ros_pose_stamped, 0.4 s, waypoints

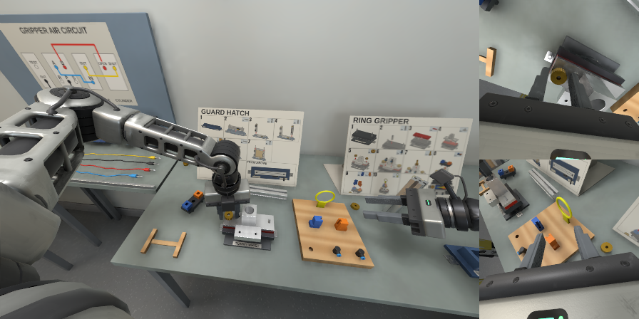R 504 -196 124, 20 81 -55, 97 -24 0, 50. L 361 167 80, 0 0 -100, 48 -88 0, 35. Base. Head 22 38. Camera 120 33 496, 73 30 -61, 38 -92 0
right_pose: {position: {x: 0.5038, y: -0.1958, z: 0.1238}, orientation: {x: -0.693, y: -0.541, z: -0.376, w: 0.294}}
right_gripper: {position: 0.0499}
left_pose: {position: {x: 0.3609, y: 0.1669, z: 0.0800}, orientation: {x: -0.969, y: -0.248, z: 0.000, w: 0.000}}
left_gripper: {position: 0.0346}
base: {forward: 0.0000, left: 0.0000, turn_left: 0.000}
head: {pan: 0.393, tilt: 0.658}

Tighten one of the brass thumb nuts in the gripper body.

right_pose: {position: {x: 0.5037, y: -0.1957, z: 0.1237}, orientation: {x: -0.693, y: -0.541, z: -0.375, w: 0.294}}
left_pose: {position: {x: 0.3608, y: 0.1673, z: 0.0799}, orientation: {x: -0.765, y: -0.644, z: 0.000, w: 0.000}}
base: {forward: -0.0002, left: 0.0000, turn_left: 0.000}
